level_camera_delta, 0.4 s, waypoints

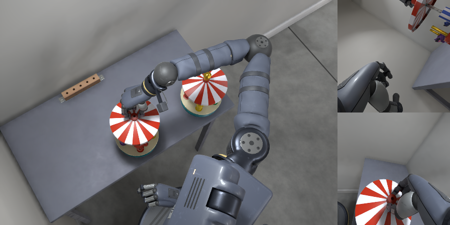R -70 1168 424, 1 98 -22, -100 -1 -9, 9, tips 15 29 124, 15 62 125, 7 45 62, -10 42 56, -22 42 51. L -36 1286 171, -79 60 -15, 62 75 -24, 25, tips 16 -19 107, 17 -75 107, 6 -43 74, -10 -40 66, -21 -39 59. Base. Camera 2216, 4 94 35, 100 -4 0

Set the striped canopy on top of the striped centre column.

R501506501500500500491t502520494i503481493m500500500r500500500l501499500 L500500500500500500501t500499500i500500500m500500499r500500500l500500500 B500500500
